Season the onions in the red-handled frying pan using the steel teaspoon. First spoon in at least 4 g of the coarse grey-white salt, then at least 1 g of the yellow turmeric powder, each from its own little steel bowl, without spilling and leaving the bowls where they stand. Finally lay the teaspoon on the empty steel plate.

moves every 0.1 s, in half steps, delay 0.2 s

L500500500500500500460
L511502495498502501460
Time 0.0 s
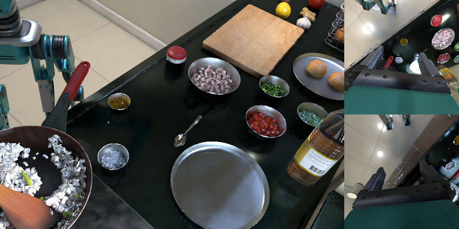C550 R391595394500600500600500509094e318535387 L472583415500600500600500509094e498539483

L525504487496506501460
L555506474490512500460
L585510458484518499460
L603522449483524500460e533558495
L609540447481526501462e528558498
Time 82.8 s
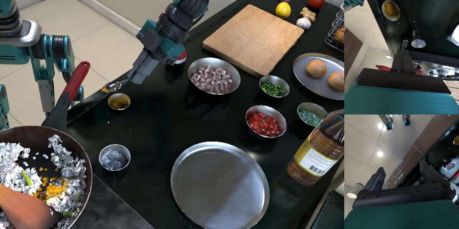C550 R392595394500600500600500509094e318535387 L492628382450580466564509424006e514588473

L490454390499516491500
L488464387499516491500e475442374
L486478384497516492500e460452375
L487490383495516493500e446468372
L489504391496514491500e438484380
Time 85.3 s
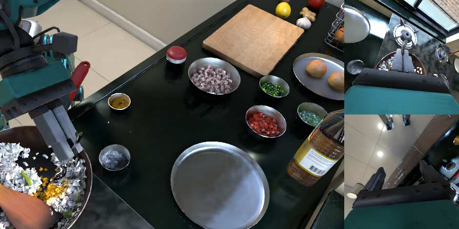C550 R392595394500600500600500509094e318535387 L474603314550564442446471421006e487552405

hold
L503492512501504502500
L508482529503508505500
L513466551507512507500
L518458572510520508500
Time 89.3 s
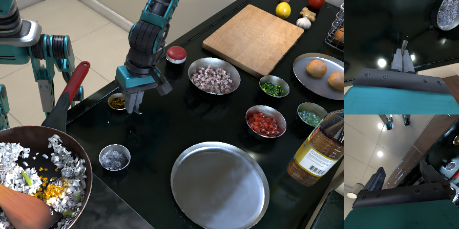C550 R392595394500600500600500509094e318535387 L491660386486599494416485447006e516582457

L502508496533500523500e490494429
L502502496531500525500
L501498494530500523500
L499496496525500519500
L500492493516500513500
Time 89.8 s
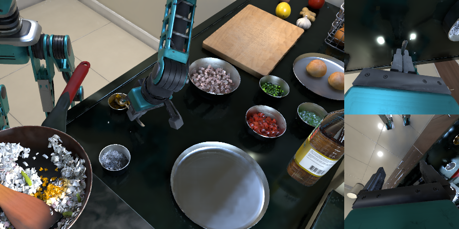C550 R392595394500600500600500509094e318535387 L492663385462590524420482442006e513581437

L499494496509500506500e493512486
hold
hold
hold
hold
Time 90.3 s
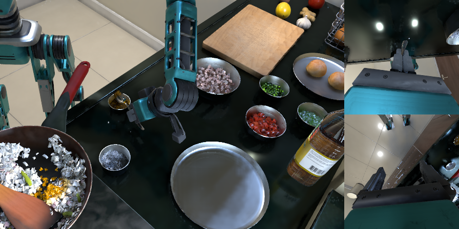C550 R391595394500600500600500509094e318535387 L492662383453581536422482440006e510585429

hold
L504488495500494500500
L508474490503488501500
L512450482506478498500
L515430475508470497500
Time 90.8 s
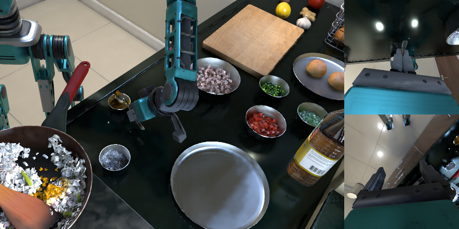C550 R392595394500600500600500509094e318535387 L492661383453581535423482438006e510584429

L516418470508464497500
L513414467509462499500
L510418462507460500500e498472501
L504422456506460501500
L498428451504460499500
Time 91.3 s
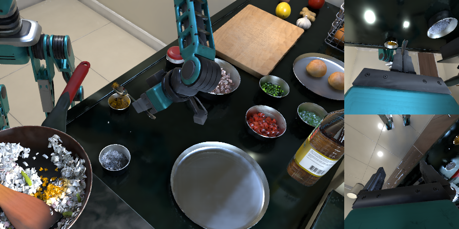C550 R392595395500600500600500509094e318535387 L496642376445580526444488418006e511580432

L494434446504460499500
L490440444503460501500
L487446439502460499500
L484454434502460499500
L481462430502462499500
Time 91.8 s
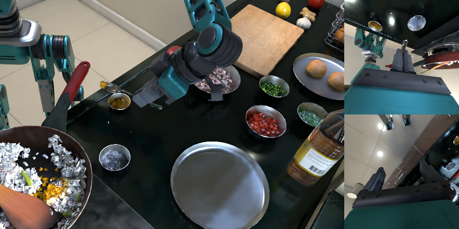C550 R392595394500600500600500509094e318535387 L496623362439579506480492402006e510574430

L481472426502464496500e481478462
L482480420504466495500
L481492419505470494500
L482500418504472492500
L484502424503476486500
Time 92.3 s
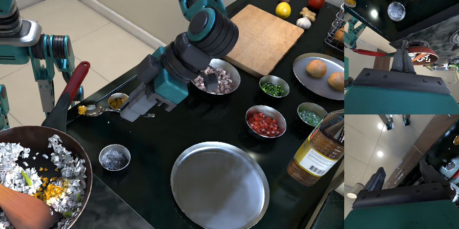C550 R392595395500600500600500509094e318535387 L491613342443581487515495401006e505569421

L485500433498480479500
L487496446493486468500e474470479
L490492461488492455500
L493488478484500445500
L493486490482508442500
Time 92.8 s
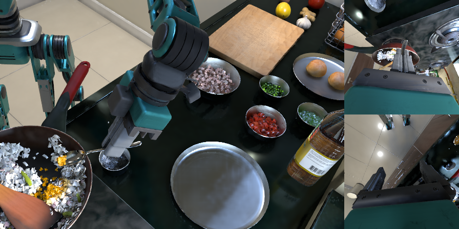C550 R392595394500600500600500509094e318535387 L487613322461589477534490407006e495566408

L493486493482516442500
L487484492484520441500e492472506
L484484491485522440500e489484495
L482482491488524440500e485484493
L478482489490528444500e482488488
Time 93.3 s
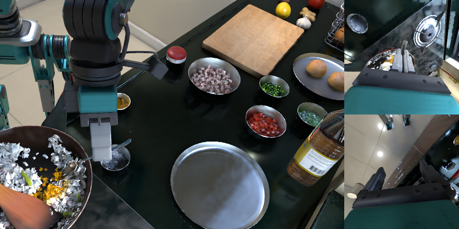C550 R392595395500600500600500509094e318535387 L484609318509592463512462408006e494555411

L477482487493530444500e483494485
L474484486497532446500
L474486486498532451500e484500484
L479490490501526463500e489506488
L487496495501518477500
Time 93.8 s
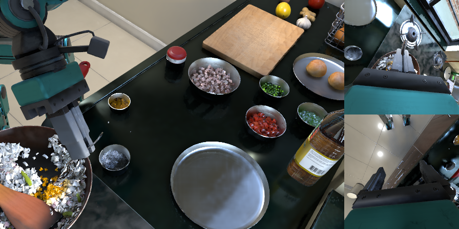C550 R392595394500600500600500509094e318535387 L478605315543574448465461415006e489552407

L493498497499508488500
L499500498501502497500
hold
hold
hold
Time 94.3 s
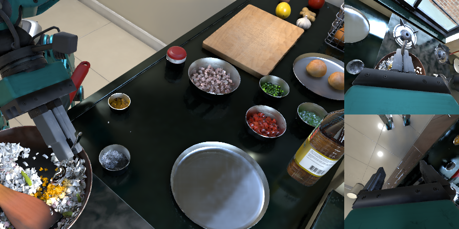C550 R391595395500600500600500509094e318535387 L474603313549564441446470421006e487552406

hold
hold
L503494512501492502500
L505488525501480504500
L509480545501464509500
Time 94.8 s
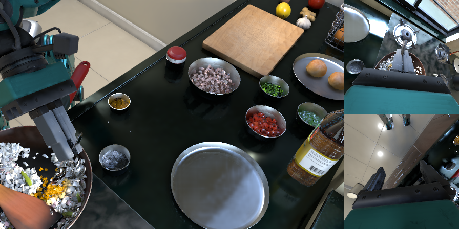C550 R392595394500600500600500509094e318535387 L474603313549565442446470421006e487552406

L514472563505452514500
L515470575506446515500
L515472582504442517500e498478511
L515480586504440517500e503482515
L517490588505438518500e510492515
